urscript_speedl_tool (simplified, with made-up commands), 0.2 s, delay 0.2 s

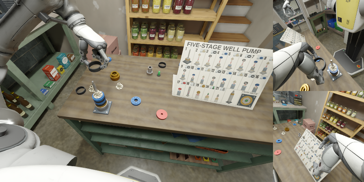R 468 159 315, -28 96 -7, -24 0 97, 38, tips 13 14 127, 17 88 129, 7 47 80, -11 43 71. L -165 294 376, -11 97 -24, -97 -4 26, 30, tips 14 -18 124, 17 -80 124, 7 -49 68, -11 -47 60. Base. Camera 512, 0 76 65, 100 0 0

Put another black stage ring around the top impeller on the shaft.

right: speedl(in_tool([0.000, 0.000, 0.000, 0.00, 0.00, 0.00]), a=5)
right: rq_move(160)
right: set_thumb([0.000, 0.000, 0.000])
right: set_index([0.000, 0.000, 0.000])
right: set_middle([0.000, 0.000, 0.000])
right: set_ring([0.000, 0.000, 0.000])
left: speedl(in_tool([0.020, -0.023, 0.142, -0.16, 0.02, 0.43]), a=5)
left: rq_move(217)
left: set_thumb([0.000, 0.000, 0.000])
left: set_index([0.000, 0.000, 0.000])
left: set_middle([0.000, 0.000, 0.000])
left: set_ring([0.000, 0.000, 0.000])
set_base([0.000, 0.000, 0.00])
